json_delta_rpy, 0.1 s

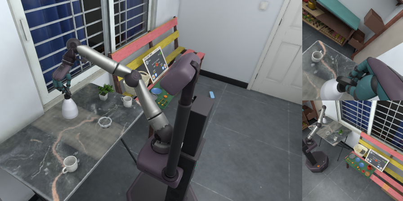R 596 167 1101, 0 0 -100, 10 99 0, 8, tips 16 32 124, 22 54 126, 4 55 124, -12 54 121, -27 53 109. Base. Camera -210 766 1771, 34 -71 -62, -88 -48 7

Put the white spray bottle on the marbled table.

{"arm": {"grip": 0.00}, "base": {"forward": -1.7, "left": 26.5, "turn_left": 0.0}}
